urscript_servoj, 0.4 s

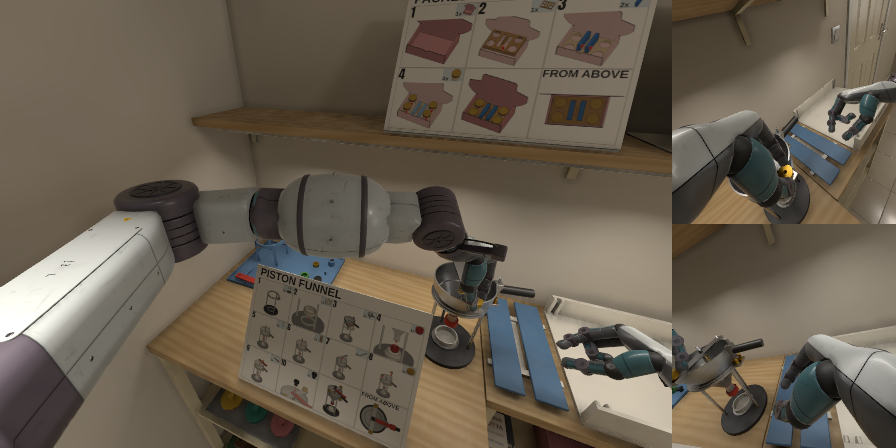R joints 58 100 -80 119 17 1 125, 518 -446 175, 27 71 -65, 93 -36 0, 10, tips 21 37 153, 23 80 154, 8 54 93. L joints 96 18 -89 106 65 -56 58, 569 -250 265, -16 -19 -97, -75 67 -1, 9, tips 22 -35 153, 24 -74 155, 9 -54 84. Torso joints 553. Base. Camera 139 9 696, 85 9 -52, 10 -99 0
servoj([1.0040, 1.7387, -1.4009, 2.0799, 0.2929, 0.0158, 2.1779]) # right
rq_move(234) # right
set_thumb([0.021, 0.037, 0.153]) # right
set_index([0.023, 0.080, 0.154]) # right
set_middle([0.008, 0.054, 0.093]) # right
servoj([1.6833, 0.3142, -1.5615, 1.8538, 1.1313, -0.9759, 1.0086]) # left
rq_move(236) # left
set_thumb([0.022, -0.035, 0.153]) # left
set_index([0.024, -0.074, 0.155]) # left
set_middle([0.009, -0.054, 0.084]) # left
set_torso([0.553])
set_base([0.000, 0.000, 0.0000])

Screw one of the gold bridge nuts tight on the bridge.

servoj([1.0054, 1.7401, -1.4002, 2.0805, 0.2933, 0.0170, 2.1782]) # right
rq_move(233) # right
set_thumb([0.021, 0.036, 0.153]) # right
servoj([1.6604, 0.2997, -1.5225, 1.7104, 1.5380, -0.9013, 0.3334]) # left
rq_move(255) # left
set_thumb([0.023, -0.046, 0.150]) # left
set_index([0.026, -0.063, 0.151]) # left
set_middle([0.009, -0.055, 0.080]) # left
set_base([0.000, 0.000, -0.0003])
